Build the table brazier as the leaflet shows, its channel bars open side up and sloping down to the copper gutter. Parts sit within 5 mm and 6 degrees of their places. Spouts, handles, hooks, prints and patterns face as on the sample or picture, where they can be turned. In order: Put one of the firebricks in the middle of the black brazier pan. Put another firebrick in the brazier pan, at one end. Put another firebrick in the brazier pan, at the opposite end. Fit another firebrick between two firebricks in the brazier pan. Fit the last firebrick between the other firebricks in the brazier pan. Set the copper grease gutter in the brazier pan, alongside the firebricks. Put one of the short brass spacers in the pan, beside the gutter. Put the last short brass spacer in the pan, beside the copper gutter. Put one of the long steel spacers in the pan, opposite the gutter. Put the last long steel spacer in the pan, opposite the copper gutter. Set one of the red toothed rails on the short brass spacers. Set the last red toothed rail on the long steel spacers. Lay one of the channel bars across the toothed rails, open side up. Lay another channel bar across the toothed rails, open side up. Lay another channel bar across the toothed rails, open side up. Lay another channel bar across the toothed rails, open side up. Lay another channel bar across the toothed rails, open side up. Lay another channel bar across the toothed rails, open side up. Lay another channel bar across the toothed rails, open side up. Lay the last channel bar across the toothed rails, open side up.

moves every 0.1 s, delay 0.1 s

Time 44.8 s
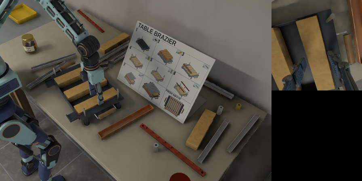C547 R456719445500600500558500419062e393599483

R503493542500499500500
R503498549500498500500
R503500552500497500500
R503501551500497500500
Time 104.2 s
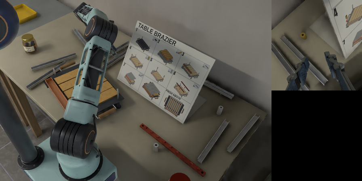C547 R475714522545588513528500404045e472628434

R535519527501494498500
R531520522502496499500
R521519515502498499500
R511516508
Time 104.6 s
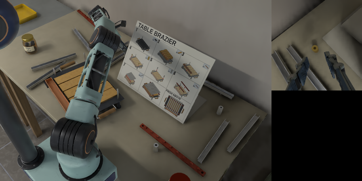C547 R490722534546587516535499406045e473640438

R503509504
hold
hold
hold
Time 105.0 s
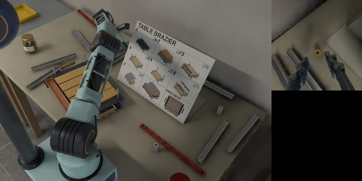C547 R493726536547587518535500406045e473644439

R505504500
R510509500
R513514501
R512515503
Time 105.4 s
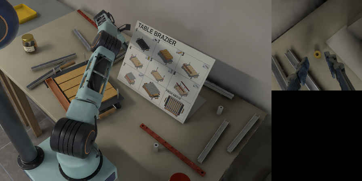C547 R495728536547587518535500406045e474645439

R508514503
R505510502
R502505501
hold
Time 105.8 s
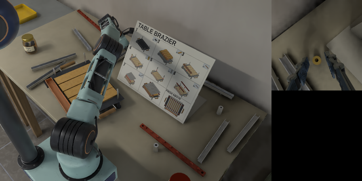C547 R499734537547587518535500406045e475650440

hold
R500499500500500500464
hold
hold
hold
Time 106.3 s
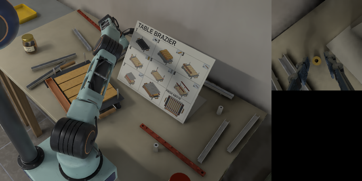C547 R499734537547587518535500406037e475650440

hold
hold
hold
hold
R499492500
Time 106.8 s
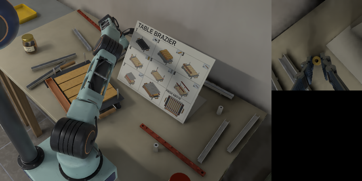C547 R499734537547587518535500406020e475650440

R496484501
R483477502e493493500
R469477503499499500500
R457480505500498500500
